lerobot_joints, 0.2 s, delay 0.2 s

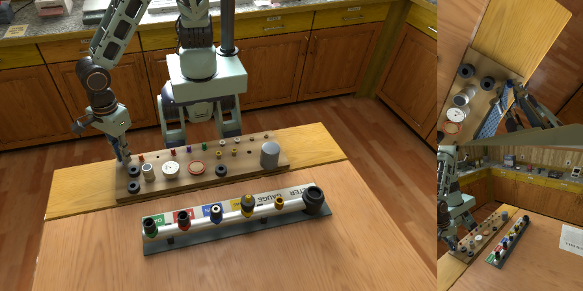R joints 9 30 -43 119 30 42 -26, 324 -290 47, 0 0 -100, -70 -71 0, 13. Torso joints 353. Base. Camera 976 -139 694, -69 15 -71, 23 97 -2
{"j1.pos": 8.6, "j2.pos": 29.9, "j3.pos": -43.0, "j4.pos": 119.3, "j5.pos": 30.1, "j6.pos": 42.3, "j7.pos": -26.4, "grip.pos": 9, "t1.pos": 352.6, "forward.pos": 0.0, "left.pos": 0.0, "turn_left.pos": 0.0}

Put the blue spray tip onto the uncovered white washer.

{"j1.pos": 8.1, "j2.pos": 29.3, "j3.pos": -43.5, "j4.pos": 119.1, "j5.pos": 29.5, "j6.pos": 42.9, "j7.pos": -25.8, "grip.pos": 7, "t1.pos": 352.8, "forward.pos": 0.0, "left.pos": 0.0, "turn_left.pos": 0.0}
